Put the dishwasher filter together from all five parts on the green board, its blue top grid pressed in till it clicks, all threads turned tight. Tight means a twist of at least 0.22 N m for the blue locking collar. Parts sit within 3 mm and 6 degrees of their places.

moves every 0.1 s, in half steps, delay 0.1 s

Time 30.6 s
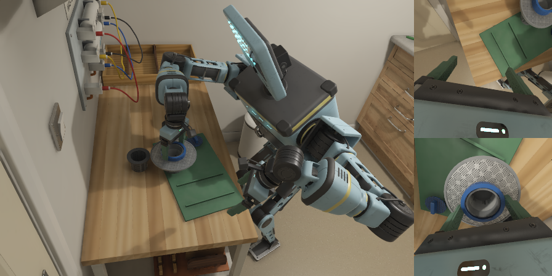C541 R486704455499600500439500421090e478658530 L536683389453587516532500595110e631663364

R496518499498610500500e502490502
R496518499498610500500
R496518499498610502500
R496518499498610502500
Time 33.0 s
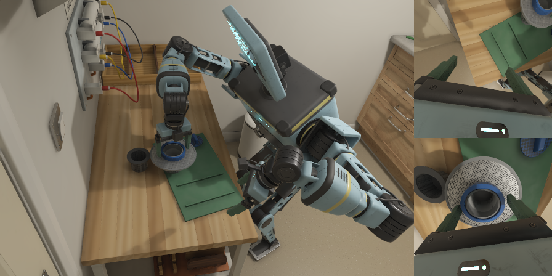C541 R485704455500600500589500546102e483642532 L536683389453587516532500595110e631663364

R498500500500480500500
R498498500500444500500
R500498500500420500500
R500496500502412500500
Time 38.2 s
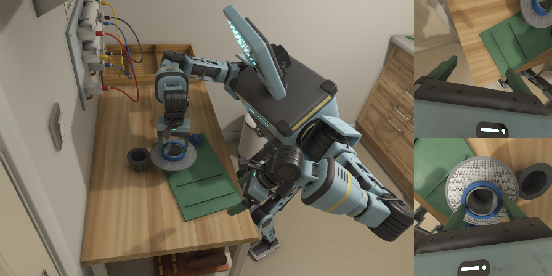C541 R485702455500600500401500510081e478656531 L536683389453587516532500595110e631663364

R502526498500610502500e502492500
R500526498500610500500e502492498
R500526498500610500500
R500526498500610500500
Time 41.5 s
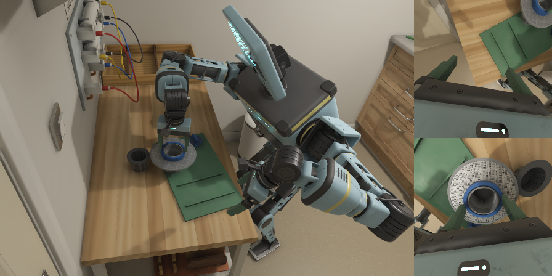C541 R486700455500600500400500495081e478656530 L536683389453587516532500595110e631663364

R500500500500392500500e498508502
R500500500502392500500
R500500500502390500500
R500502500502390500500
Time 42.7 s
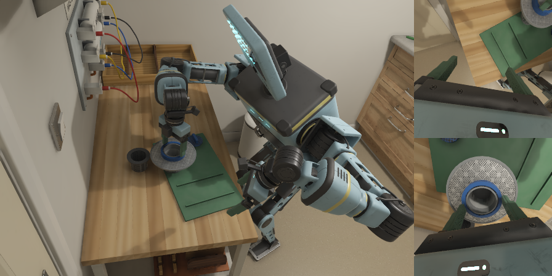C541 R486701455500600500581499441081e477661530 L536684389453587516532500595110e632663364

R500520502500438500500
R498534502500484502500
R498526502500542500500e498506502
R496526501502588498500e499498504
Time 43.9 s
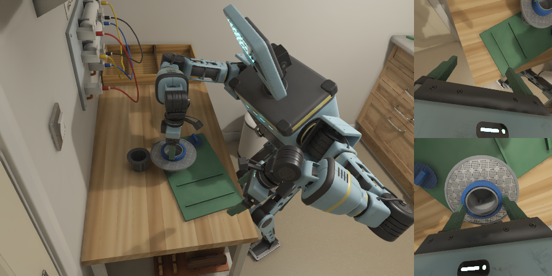C541 R485702455499600500487500401081e477658531 L536683389453587516532500595110e631663364

R502528500498610498500e499498504
R502528500498610500500
R502528498498610500500
R502528498498610500500
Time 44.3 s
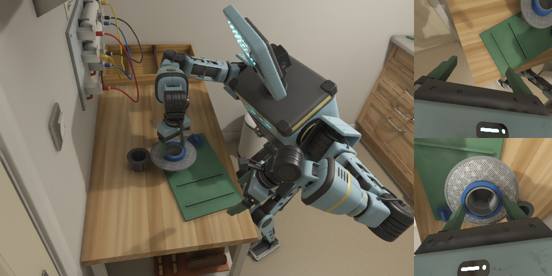C541 R485702455500600500419500441081e478655531 L536683389453587516532500595110e631663364

R502528498498610500500
R502528498498610500500e501492504
R503528496500610502500
R501526496500610502500e500502498
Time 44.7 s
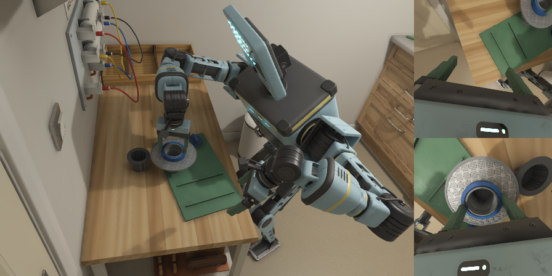C541 R485702455500600500402501519081e479653532 L536683389453587516532500595110e631663364

R501526496500610500500e498508502
R500528498500610500500e500500500
R501526496500610500500
R499526496500610500500
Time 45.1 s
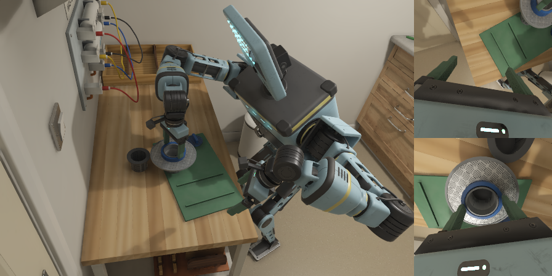C541 R486702455501600500447500585081e479651532 L536683389453587516532500595110e631663364

R499526496500610500500
R498526498500610500500
R496526497498610500500
R496526497500610502500e505486503
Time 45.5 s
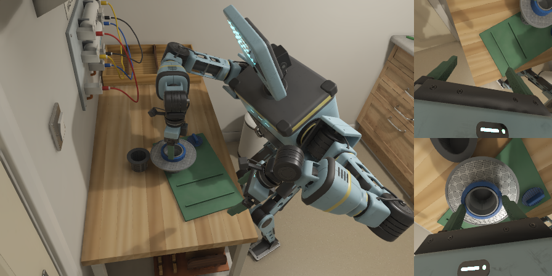C541 R486702455501600500525500597081e480648532 L536683389453587516532500595110e631663364

R496526497500612502500e506486501
R496526499500604500500e504490501
R494526499500566500500e502496502
hold
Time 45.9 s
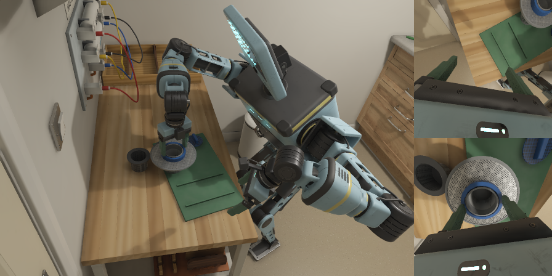C541 R486703455501600500587499550081e482644532 L536683389453587516532500595110e631663364

R496526501500506502500
hold
hold
R496506501
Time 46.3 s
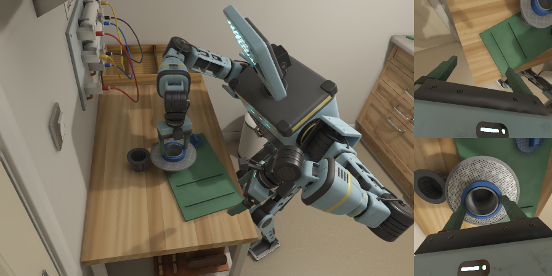C541 R486703455501600499591499541081e482643532 L536683389453587516532500595110e631663364

R496492501502494502500
R496488499502458502500
R500490500500418502500
R500498500500400500500
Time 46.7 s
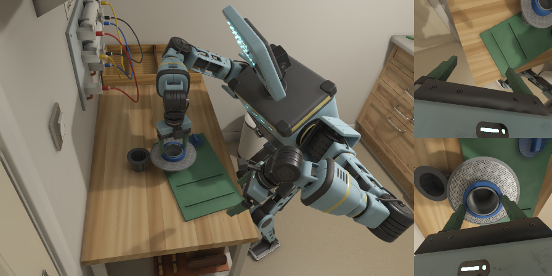C541 R485701455501600500585499553081e482643532 L536684389453587516532500595110e631663364

R500500500500396500500
R500500500502396500500
R500500500502396500500
R500502500502396500500e496512497
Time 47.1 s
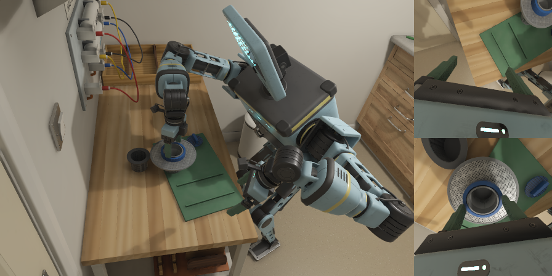C541 R486701455500600500515500599081e480649531 L536683389453587516532500595110e631663364

R500500500500396500500
R500500500500396500500
R500502500502396500500
R500500500502396500500
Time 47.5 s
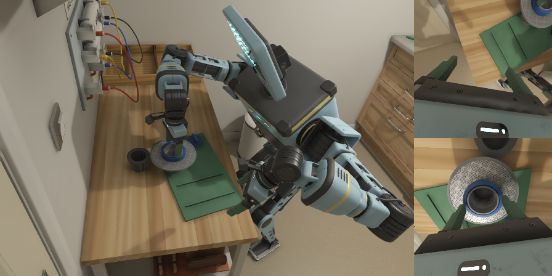C541 R486701455500600500448500586081e479651531 L536683389453587516532500595110e631663364

R500500498500396500500
R500500498500396500500e498506498
R500502500502396500500
R500500500502396500500
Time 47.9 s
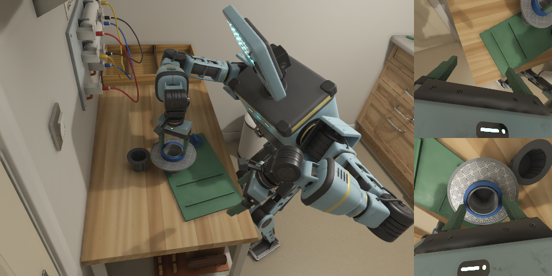C541 R486701455500600500403500524081e478654531 L536683389453587516532500595110e631663364

R500502500500396500500
R500500500500396500500
R500500500502396500500
R500500498502396500500
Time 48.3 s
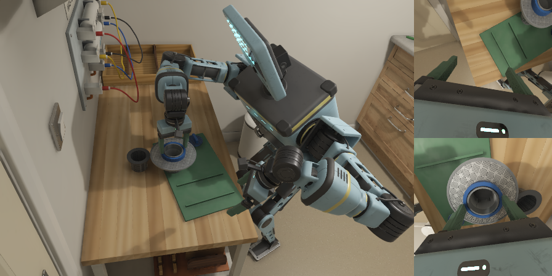C541 R486701455500600500415500448081e478657530 L536684389453587516532500595110e631663364

R500502500502396500500
R500500500500396500500e498508500
R500504500500404500500
R498528500500440500500
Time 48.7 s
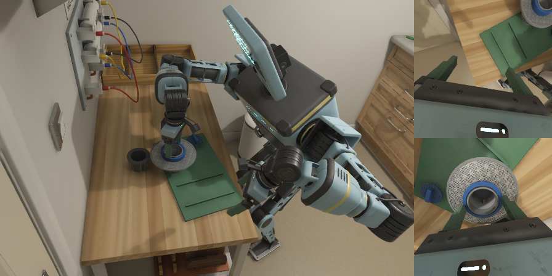C541 R486701455500600500477500403081e477660530 L536683389453587516532500595110e631663364

R496550501500486500500
R496542501500542500500
R496544501500586498500e496508507
R496544501498604498500
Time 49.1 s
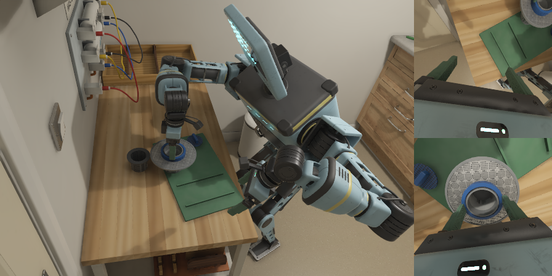C541 R486703455499600500490500400082e477661530 L536683389453587516532500595110e632663364

R496544501498606500500
R496544501498608502500
R498544502500608502500
R498544502500608502500
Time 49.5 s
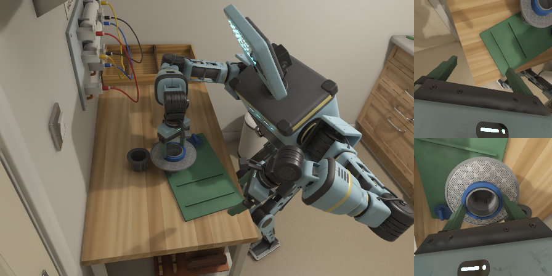C541 R485703455500600500423500436082e477659530 L536683389453587516532500595110e632663364

R498544502500608502500e499502506
R498544502500606502500
R500544502500606502500
R500544500500608502500
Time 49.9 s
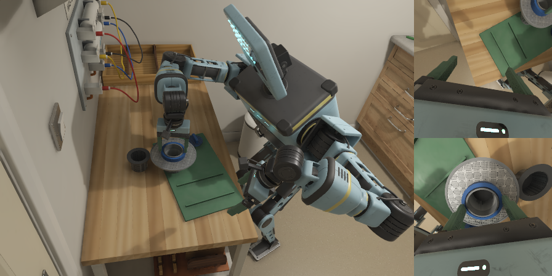C541 R485703455501600500400501510082e478657531 L536683389453587516532500595110e631663364

R500544500502608500500
R500544500502608500500e500500498
R500544500502606500500e500500498
R500544498500606500500e500500498
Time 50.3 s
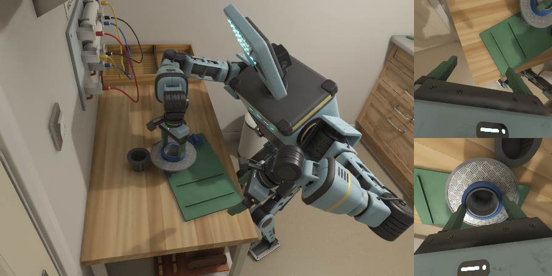C541 R485703455500600499446500584082e478654531 L536683389453587516532500595110e631663364

R500544498500608498500
R498544498500608498500
R499544496500600498500
R499544496500564500500
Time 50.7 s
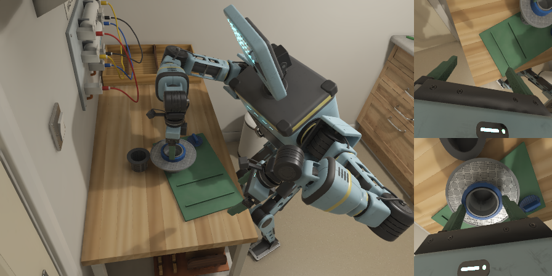C541 R485703455500600500512500599082e479652532 L536683389453587516532500595110e631663364

hold
hold
hold
R496550497
R496554497500506500500
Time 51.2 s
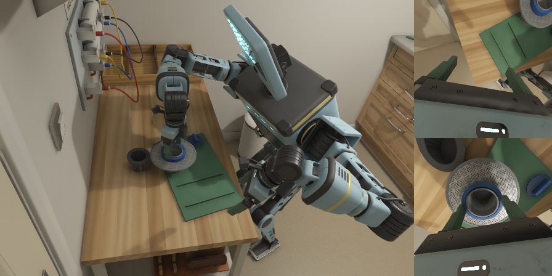C541 R486703455500600500538500593082e479651531 L536683389453587516532500595110e631663364

R496556497500520500500
R496556497500536500500
R495504497500490500500
hold
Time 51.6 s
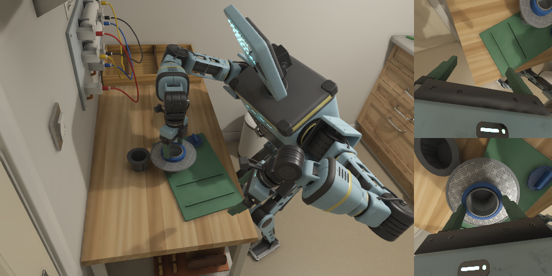C541 R486703455500600501547499588082e479651531 L536683389453587516532500595110e631663364

hold
hold
hold
hold
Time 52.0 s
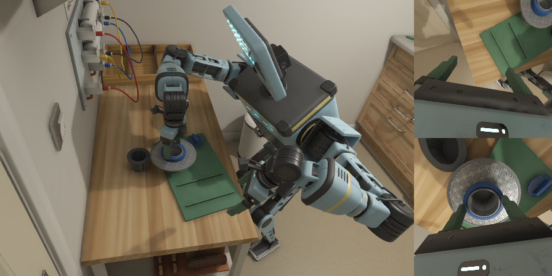C541 R485703455500600500537500593081e479651531 L536683389453587516532500595110e631663364

R502528502
R502546502500508500500
R500552502500532500500
R500552500500556500500
R497502495500486500500
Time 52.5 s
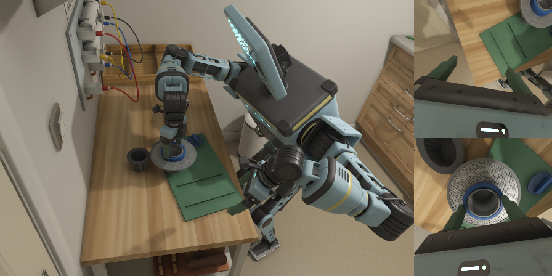C541 R485703455500600500546500589081e479651532 L536683389453587516532500595110e631663364

hold
hold
hold
hold
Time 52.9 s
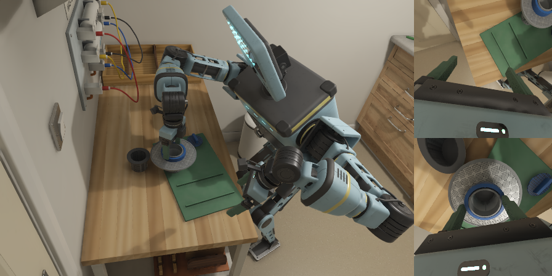C541 R485703455500600501540499592081e479652531 L536684388453587516532500595110e631663364

hold
R500500500
R500496500498494502500 L500500500
R500494500498456502500
R500496502500414500500
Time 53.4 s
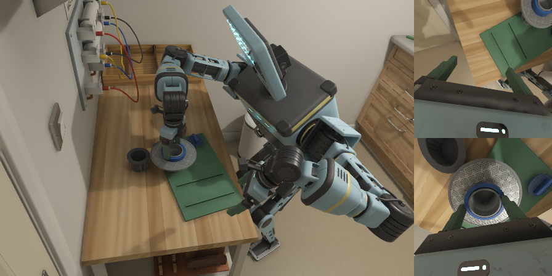C541 R485703455500600500538500593081e479651531 L536683389453587516532500595110e631663364

R502500502502396500500
R502504500502400500500
R502530502500438500500
R502552500500486500500e493522503
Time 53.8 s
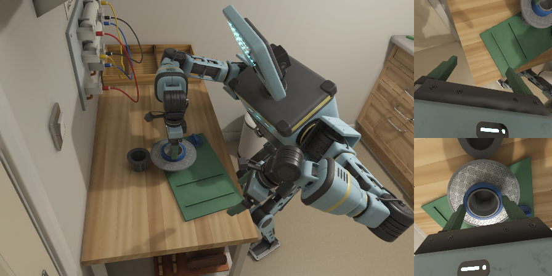C541 R485703455500600500470500595081e478655531 L536683389453587516532500595110e631663364

R500556502500542500500e495514503
R500558502501586496500e496514501
R500558500499608496500e496514501
R495504497500478500500e499500504
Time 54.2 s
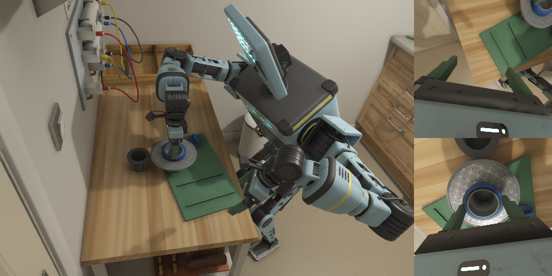C541 R485703456499600500491500600081e478654532 L536683389453587516532500595110e631663364

hold
hold
hold
hold
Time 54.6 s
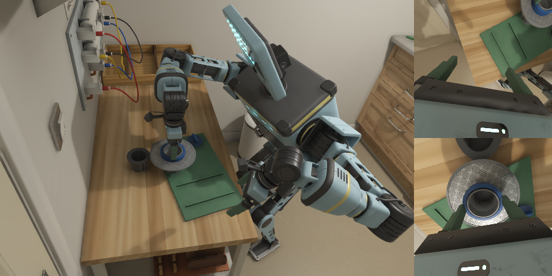C541 R484703455499600500480500598081e478654532 L536684388453587516532499595110e632663364

hold
hold
R500500500
R502498500500494498500
R502496500500456498500
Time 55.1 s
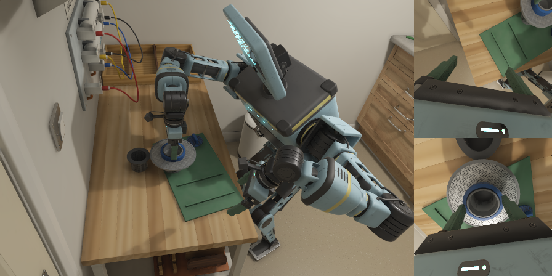C541 R484703455499600500480500598081e478653532 L536683389453587516532500595110e632663364

R502502500502424500500
R502526500502442500500
R500546500500486500500
R500548502500542500500
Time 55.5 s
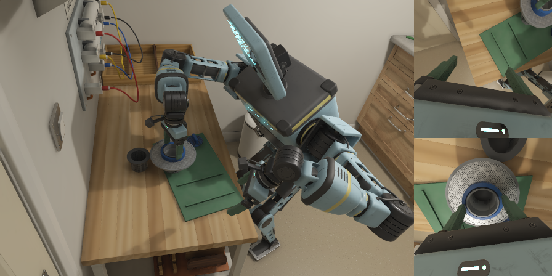C541 R485703455499600499445500584081e478655532 L536683389453587516532500595110e632663364

R500550502503586496500
R500550500501608496500
R500550500499612496500
R500550500499612496500e498506500
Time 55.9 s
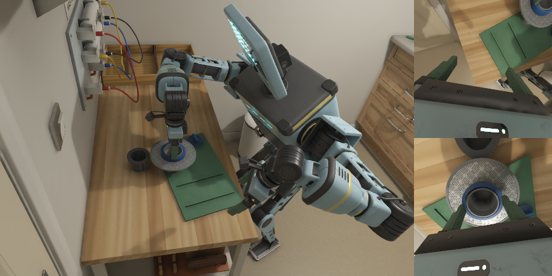C541 R485703455498600500492500600081e478654532 L536683389453587516532500595110e632663364

R498550498498606498500e500500502
R499550496498568500500e497508504
R496504497500492500500
hold
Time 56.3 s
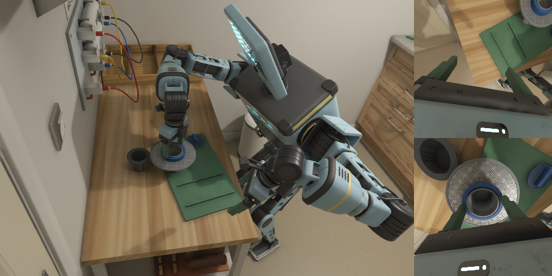C541 R485703456499600501556499583081e479651531 L536683389453587516532500595110e631663364

hold
hold
R500504500
hold
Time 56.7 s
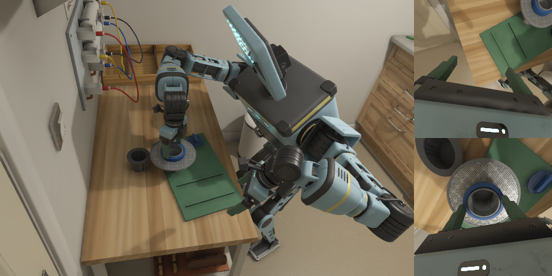C541 R485703455499600501545500589081e479652531 L536683389453587516532500595110e631663364

R500500500500502498500
R500498500498498498500 L500502500
R500496500498464498500
R500498500500424500500
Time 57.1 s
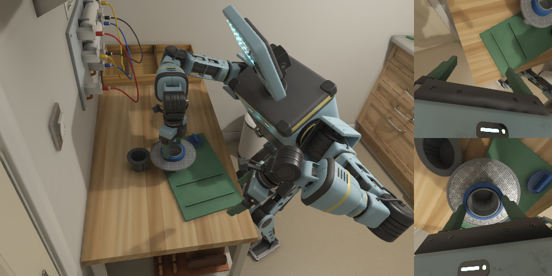C541 R485703455500600501544499590081e479652531 L536683389453587516532500595110e631663364

R500520500500436500500
R500542500
R498544502500530500500
R496546501500576500500
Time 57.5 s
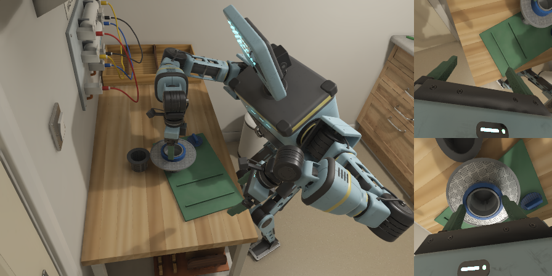C541 R485703455500600500507500600081e478654532 L536683389453587516532500595110e631663364

R496546499500568500500
R496504497500496500500
hold
hold
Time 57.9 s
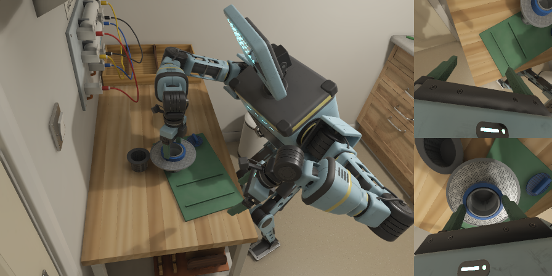C541 R485703456501600501535499594081e479653531 L536684389453587516532500595110e631663364

hold
hold
R498500500
R500496500500494500500
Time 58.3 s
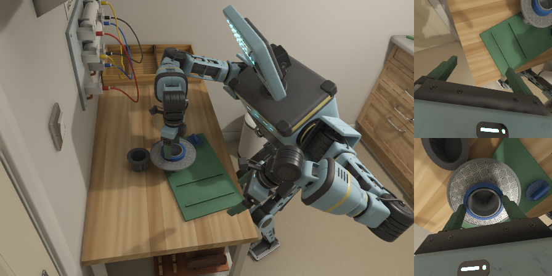C541 R485703455500600500530500595081e478654531 L536683389453587516532500595110e631663364

R500496502500456502500
R502502502500422502500
R502530500502442500500
R500552500500486500500
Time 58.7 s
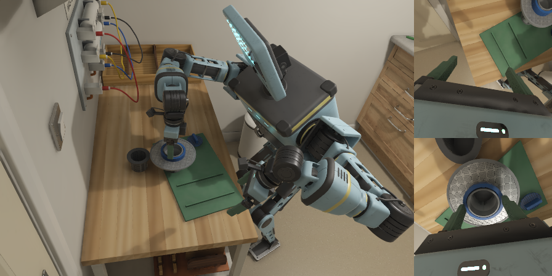C541 R485703456500600500500500600081e478655532 L536683389453587516532500595110e631663364

R498556500500542500500
R496504497500500500500
R495504497500476500500 L495502497
hold
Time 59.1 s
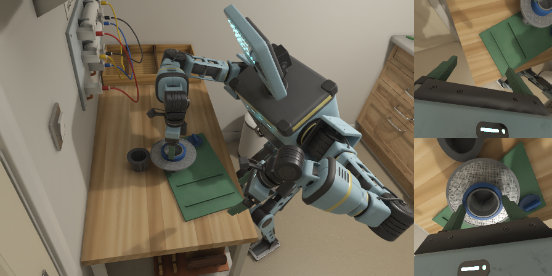C541 R485703456499600501497499600081e478655531 L536684389453587516532500595110e632663364

hold
hold
R500504500
R500500500
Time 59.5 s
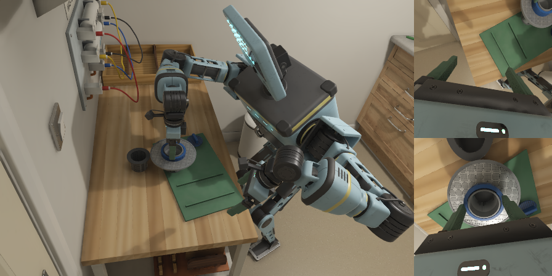C541 R484703455499600500493500600081e478656531 L536683389453587516532500595110e631663364

R500494500
R496476501498500500500
R488462500498498500500
R465476499500488500500
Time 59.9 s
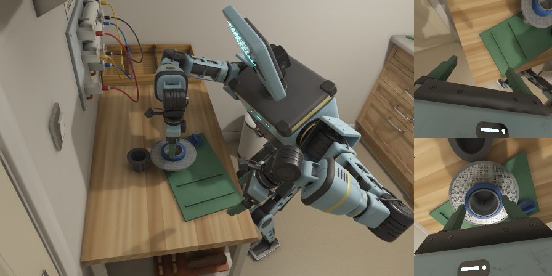C541 R484699455499600499492500600081e478655532 L536683389453587516532500595110e631663364

R444500497502476500460
R423518497502470498460
R413522495500466500460
R411524495500466500460
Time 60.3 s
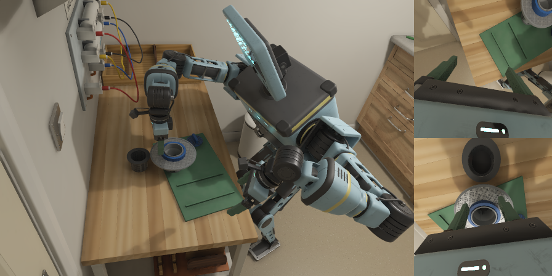C541 R470700455500600500474500597059e478656531 L536683389453587516532500595110e631663364

R417522496500468500464
R433518497500474500500
R453512499500482502500
R478506498500490502500
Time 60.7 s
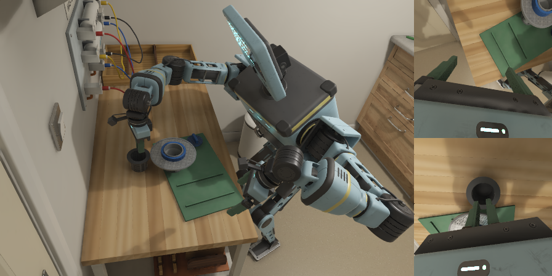C541 R454704454501600500454500589015e478660527 L536683389453587516532500595110e631663364

R494502499
hold
hold
hold
R502516500
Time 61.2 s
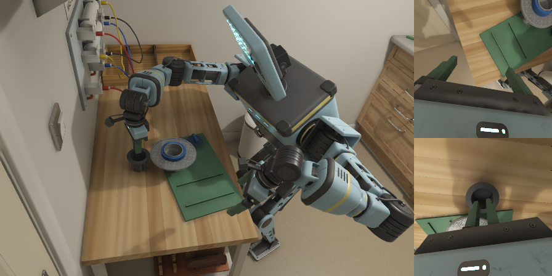C541 R452705454500600500452500588015e479661526 L536683389453587516532500595110e631663364

R504530499500498500500
R502536498
R502534498
R500530500
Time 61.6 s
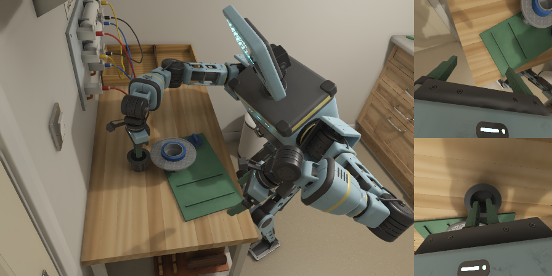C541 R453711454500600500451500587015e478663526 L536683389453587516532500595110e631663364

R500526500500500500525
R500518500
hold
R500502500
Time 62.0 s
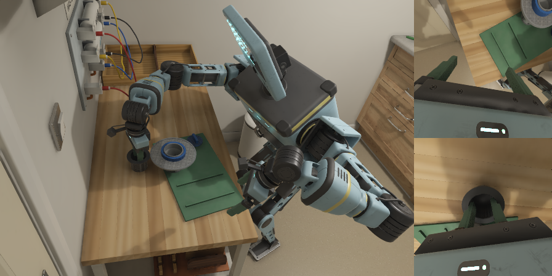C541 R453715454500600500451500587035e477666527 L536683389453587516532500595110e631663364

hold
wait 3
R492482500
R484458499
R488428498
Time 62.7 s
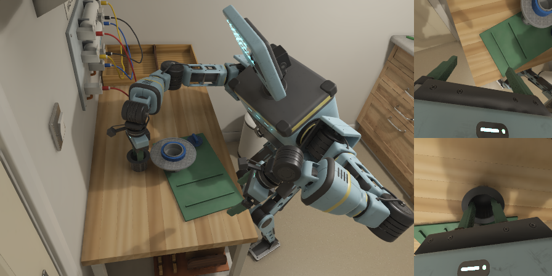C541 R452714454500600500451500587035e477665527 L536683389453587516532500595110e631663364

R500410500
R516410501
R532422502500496500500
R548446503502484500500
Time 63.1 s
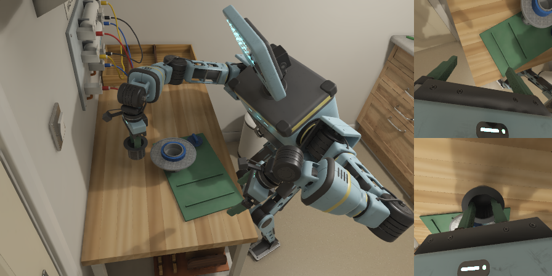C541 R452697454500600500451500587035e480657524 L536683389453587516532500595110e631663364

R562468504502472500500e501474516
R577486503500466500500
R587496505500466500500
R591500506500466498500
